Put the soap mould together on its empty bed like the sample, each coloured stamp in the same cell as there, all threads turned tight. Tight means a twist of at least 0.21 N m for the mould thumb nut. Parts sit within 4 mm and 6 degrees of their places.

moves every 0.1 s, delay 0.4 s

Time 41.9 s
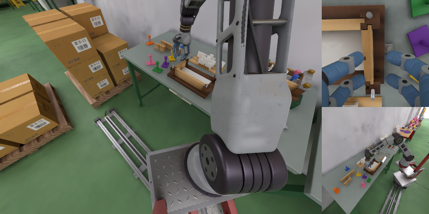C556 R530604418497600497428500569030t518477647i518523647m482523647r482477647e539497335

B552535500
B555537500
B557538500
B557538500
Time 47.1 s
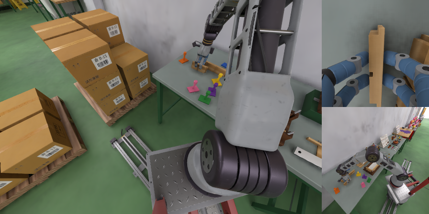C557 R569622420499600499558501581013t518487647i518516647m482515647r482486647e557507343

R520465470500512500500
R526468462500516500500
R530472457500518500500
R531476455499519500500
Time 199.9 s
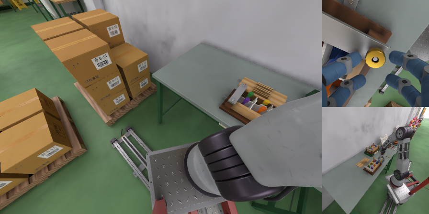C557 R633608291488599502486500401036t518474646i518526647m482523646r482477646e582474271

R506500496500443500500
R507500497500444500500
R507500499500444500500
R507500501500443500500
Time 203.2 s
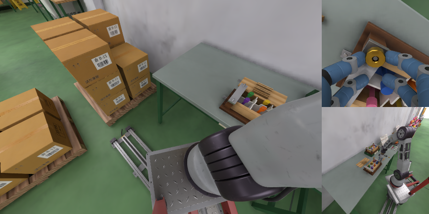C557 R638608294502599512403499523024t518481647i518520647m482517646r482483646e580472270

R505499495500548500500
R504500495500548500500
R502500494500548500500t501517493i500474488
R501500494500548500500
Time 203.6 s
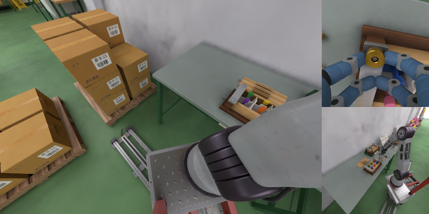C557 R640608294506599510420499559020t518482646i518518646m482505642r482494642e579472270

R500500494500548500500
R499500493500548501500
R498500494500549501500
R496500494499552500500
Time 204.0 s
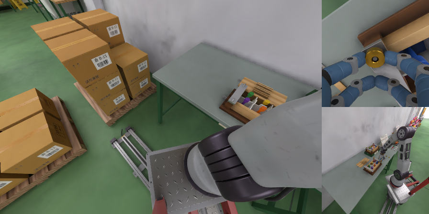C557 R642608291512599502488500599020t518482646i518518646m482505642r482494642e578472271

R495499495499554500500
R494500496500555500500
R493500497500556500500
R493499498500557500500
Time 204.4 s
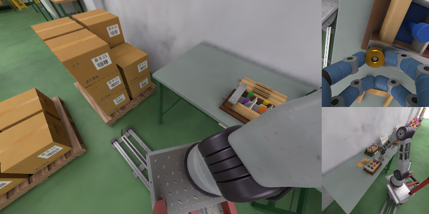C557 R641608288509599493558501582020t518482646i518518646m482505642r482494642e579472272

R492500500500558500500
R492500502501558500500
R493500503501557500500
R494500505500557500500
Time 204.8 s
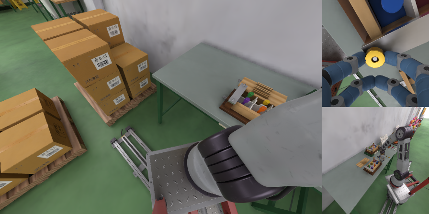C557 R638608286502599487597501523020t518482646i518518646m482505642r482494642e580473273

R495500506500557500500
R496500507500557500500
R498499508500557500500
R500500508500557500500
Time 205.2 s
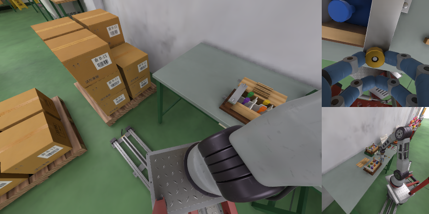C557 R635608287492599490581501441020t518482646i518518646m482505642r482494642e582474273

R501500508500557500500
R503499507500557500500
R504500507500557499500
R505500506500557499500
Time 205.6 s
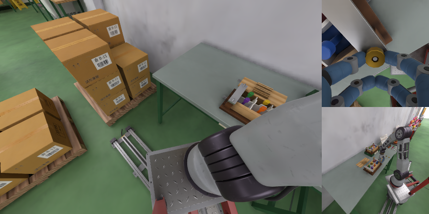C557 R633608290487599500497499400020t518482646i518518646m482505642r482494642e583474272

R507500504500557500500
R505500503500542500500
R503499501500519500500
hold
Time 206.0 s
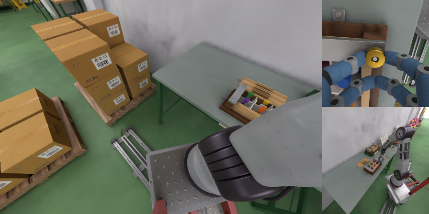C557 R634609294492599509422499437020t519482646i518518646m482505642r482494642e582473271

hold
R500500500t500516493i501475489m500489494
R500500500500499500500t500508498i500488496m500495498r500506498
R500500500500498500500t500499500i500500501m500500501r500500501
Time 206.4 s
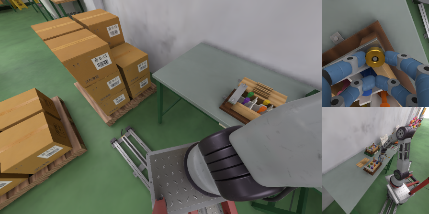C557 R636608294495599511404499471020t519482646i518518646m482505642r482494642e581473270

Ri500501500m500501500r500499500
R500500500500497500500
R499500499500491500500t500499500i500500499m500501499r500499499
R498500499500483500500i500501500m500501500
R496500497500466500500t500495500i500504500m500506501r500494501
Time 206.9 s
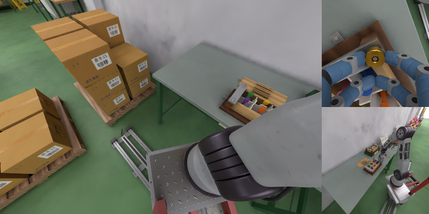C557 R636608294495599511405499469023t519481647i518520647m482506643r482493643e581473270

R494500496500450500500t500493500i500507500m500514503r500487503
R495500494500444500500i500506499m500515503r500486503
R496500493500443500500t500498500i500502500m500513503r500489503
R498500493500442500500t500501500r500493502
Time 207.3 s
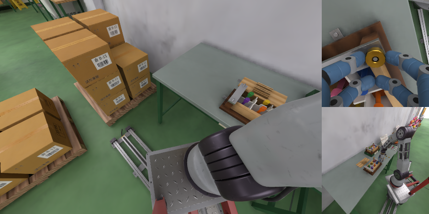C557 R635608294493599510413499451026t519479647i518521647m482507643r482491643e582473270

R500500493500442500500m500504501r500496501
R501500492500442500500i500499500m500502500
R502500493500442500500
R504500494500442500500m500501500
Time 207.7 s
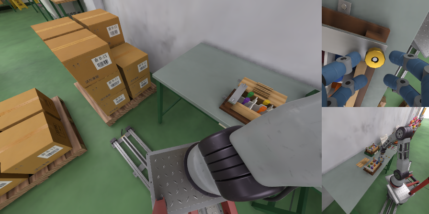C557 R633608291487599502479499402038t519473647i518527647m482522646r482478646e583474272

R506500495500443500500
R507500496500443500500
R507500497500442500500
R507500499500442500500
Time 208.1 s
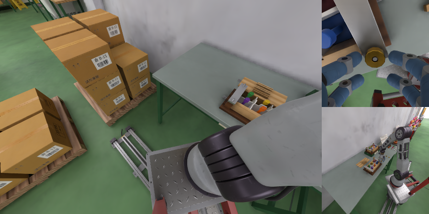C557 R634608288489599493552500415036t519475647i518526647m482525647r482475647e582474272

R508500501500442500500
R507500503500442500500
R506500503500443500500
R505500505500445500500
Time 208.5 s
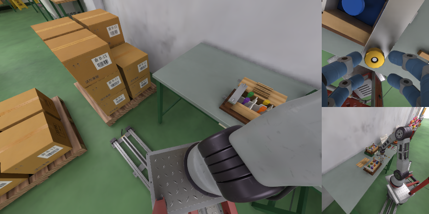C557 R637608286497599488599501485036t519475647i518526647m482525647r482475647e581473273

R505500506500447500500
R503500506500449500500
R501500506500450500500
R500500506500451500500
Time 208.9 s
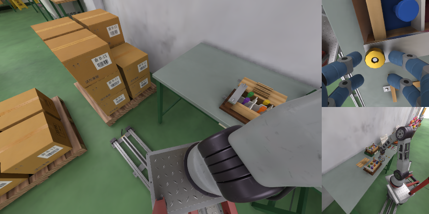C557 R640608287508599492568501573036t519475647i518526647m482525647r482475647e579472272

R499500506500452500500
R498500506500452500500
R497500506500451500500
R496500505500451500500
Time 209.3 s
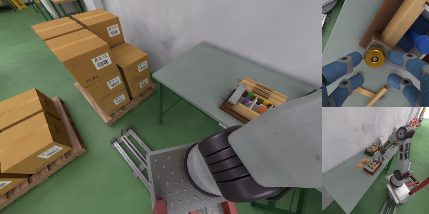C557 R642608290511599499508500600036t519475647i518526647m482525647r482475647e578472271

R495500504500450500500
R494500503500449500500
R495500502500458500500
R497500501500478500500
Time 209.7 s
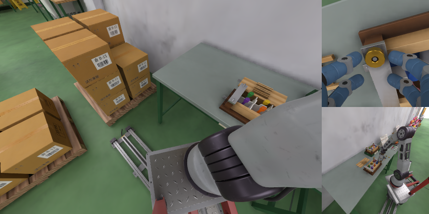C557 R640608293508599508433500574036t519475647i518526647m482525647r482475647e579472270

R499500501500493500500
hold
hold
R501500500500501500500t500503500i500496500m500497500r500503500
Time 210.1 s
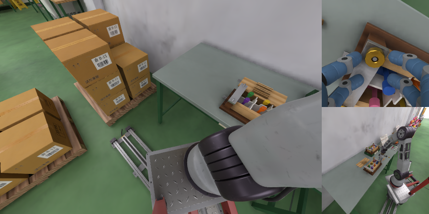C557 R638608294502599512402499518036t519475647i518526647m482525647r482475647e580472270

Rt500507500i500493500m500493500r500507500
R500500500500501500500t500505500i500494500m500495500r500505500
R500500500500502500500t500505500i500494500m500495500r500505500
Rt500501500i500499500m500495500r500505500
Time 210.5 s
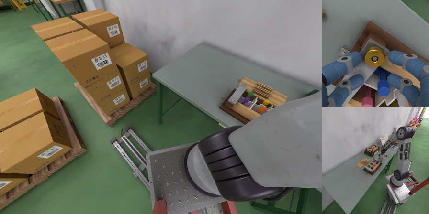C557 R638608295501599512401499516035t519475647i518526647m482525647r482475647e580472270

R500500500500503500500t500505499i500493498m500495499r500505499
R501500499500511500500t500511496i500484494m500487495r500514495
R503500499500521500500t500517492i500475489m500480490r500520490
R504500498500533500500t500518492i500475488m500481490r500519490
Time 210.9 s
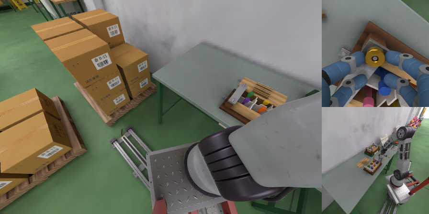C557 R638608295501599512402499518026t519479647i518521647m482520647r482480647e580472270

R505500497500544500500t500519493i500474489m500486494r500513494
R505500495500548500500m500489495
R504500495500549500500
R502500495500549500500
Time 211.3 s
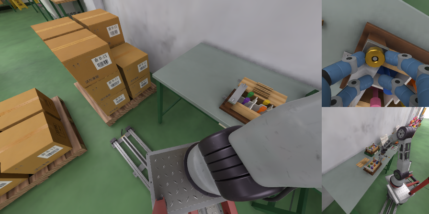C557 R639609294504599511408499540021t518481646i518519646m482506642r482494642e579472270

R501500494500548500500
R501500494500548500500
R499500494500549500500
R498500494500550500500
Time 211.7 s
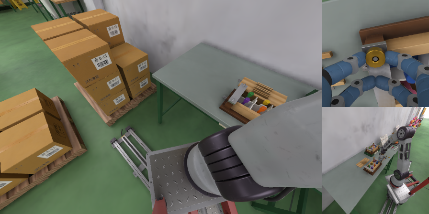C557 R641609292510599505457500590021t518482647i518518646m482505642r482494642e578472271

R497500494500552501500
R496500495500554500500
R494500496500555500500
R493500497500557500500
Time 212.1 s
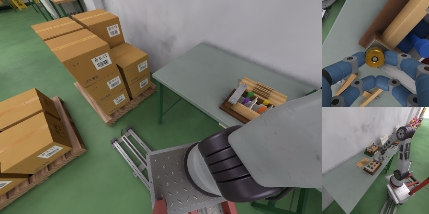C557 R641609289512599498518500598021t518482647i518518646m482506642r482494642e578472271

R493500498500558500500
R492500500500558500500
R492500501501558500500
R493500503501558500500
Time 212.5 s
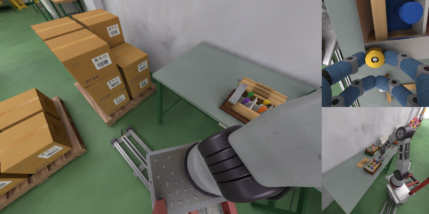C557 R640609287506599490583501556021t518482647i518518646m482506642r482494642e580473273

R494500505500558500500
R495500506500557500500i499475489m500490495r500510495
R496500507500557500500
R497500508500558500500t501517493i499476490m500490496
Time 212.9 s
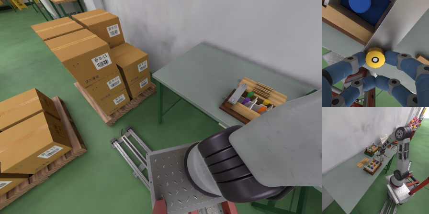C557 R636609286496599488596501473021t518482647i518519647m482506642r482494642e581473273

R499500508500558500500
R501500508500558500500
R502500507500557500500
R504500507500557500500t500516493i499476490m500491496r500509496
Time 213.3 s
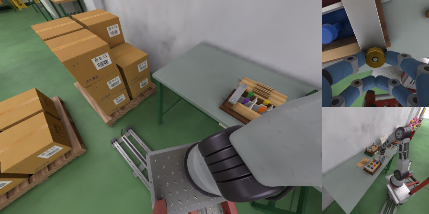C557 R633609288488599494543500410021t518482647i518519647m482506642r482494642e583474272

R505500506500557500500i499477491
R506500505500557500500i499477491m500492496
R505500503500545500500i499477491
R503500501500522500500i499477491r500509496
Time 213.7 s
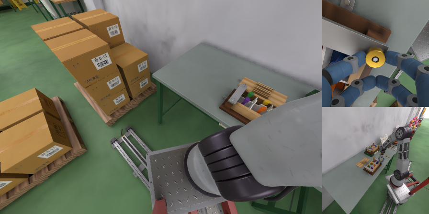C557 R634609292489599506449499414021t519482647i518519647m482506642r482494642e583474271

Rt500515494i499477491
Ri499477491
Ri499477491
Rt500508497i499488496m500496498r500504498
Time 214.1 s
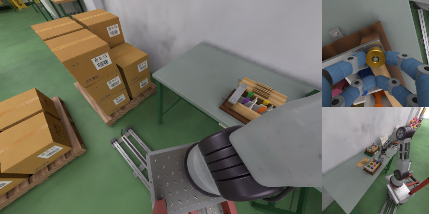C557 R636609294495599511405499469021t518482647i518519647m482506642r482494642e581473270

Rt501500500i500499500m500499500r500501500
R500500500500499500500t500499500i500501500m500501500r500499500
R500500500500498500500
R499500499500494500500t500499500i500501500m500501500r500499500
R498500499500488500500m500501500r500499500
R497500498500475500500t500495499i500504499m500505500r500495500
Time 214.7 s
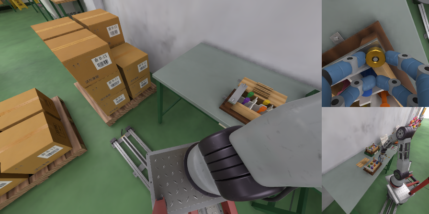C557 R636609294495599511405499470023t518481647i518520647m482506643r482493643e581473270

R496501496500458500500t500492499i500507499m500513502r500487502
R496501495500447500500i500506499m500515503r500486503
R496500494500443500500t500498500i500502500m500513503r500488503
R497500493500442500500i500499500r500492502
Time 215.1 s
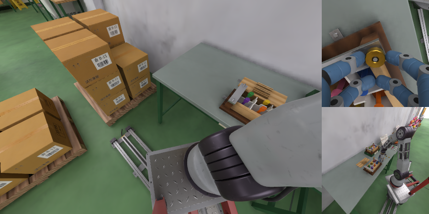C557 R635609294494599511410499456027t518479647i518522647m482508643r482492643e581473270

R498500493500442500500t500502500m500504501
R500500493500443500500
R502499493500443500500
R503500494500443500500
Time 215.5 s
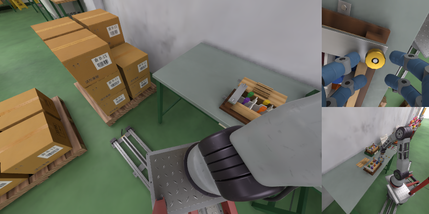C557 R633609291487599502478499402038t518473646i518527646m482523646r482477646e583474271

R504500495500443500500
R506500496500443500500
R507500497500443500500
R507500498500443500500
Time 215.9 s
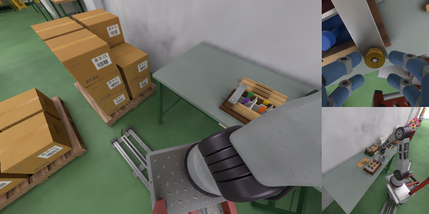C557 R634609288489599493551500414036t518474646i518526646m482525646r482475646e583474272

R507500500500442500500
R507500501500442500500
R506500502500443500500
R505500504500444500500
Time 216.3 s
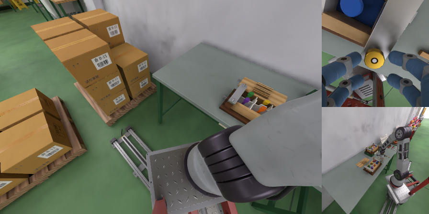C557 R637609286497599488599501483036t518474646i518526646m482525646r482475646e582474273

R505500505500446500500
R504500506500448500500
R502500506500450500500
R501500506500451500500
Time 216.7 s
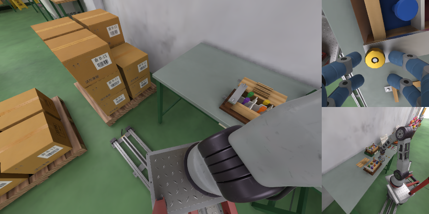C557 R640609287507599491577500564036t518474646i518526646m482525646r482475646e580473273

R500500506500452500500
R499500506500452500500
R499500504500463500500
R499500502500482500500
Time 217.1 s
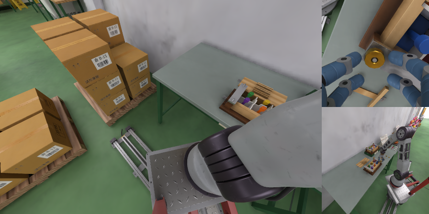C557 R641609290511599499511500599036t518474646i518526646m482525646r482475646e579472271

hold
hold
hold
Rt500503500i500497500m500497500r500503500
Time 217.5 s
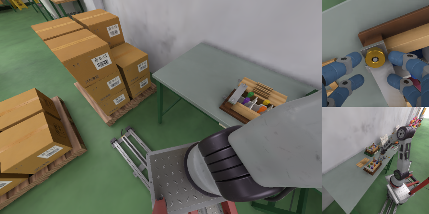C557 R641609292510599506453500588036t518474646i518526646m482525646r482475646e579472271

R500500500500501500500t500506500i500493500m500494500r500506500
Rt500509500i500490500m500490500r500510500
R500500500500502500500t500510500i500490500m500490500r500510500
Rt500509497i500487495m500487495r500513495
R501500500500503500500t500522489i500468483m500472484r500529484
R501500499500511500500t500533479i500454467m500461470r500540470
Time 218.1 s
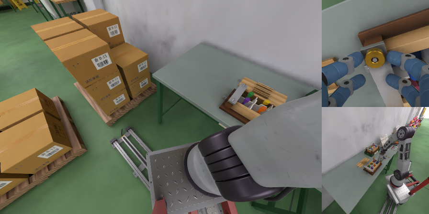C557 R641609292510599506453500588028t518478646i518522646m482521646r482478646e579472271

R501500498500521500500t500534479i500454467m500467475r500533475
R501499496500533500500t500536479i500452466m500467477r500533476
R501499495500542500500t500535480i500452467r500532477
R500499494500547500500
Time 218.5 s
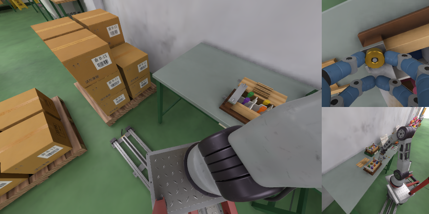C557 R641609292510599505460500592021t518482646i518518646m482505640r482495640e579472271

R499499494500549500500r500533476
R498499494500551500500t500532482i500455470m500470479r500531479
R496499495500553500500t500529485i500458475m500474483r500527483
R495499496500555500500t500524489i500465482m500481489r500520489
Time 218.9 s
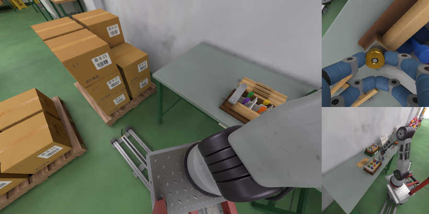C557 R641609289511599498517500599020t518482645i518518646m482504641r482495641e579472271

R494499496500555500500t501520492i500470486m500485493r500515492
R494499497500555500500t501524489i500465482m500480489r500520488
R493500499500555500500t501520492i500470486m500484492r500516492
R493500501500555500500t500524489i500465482m500480488r500520488
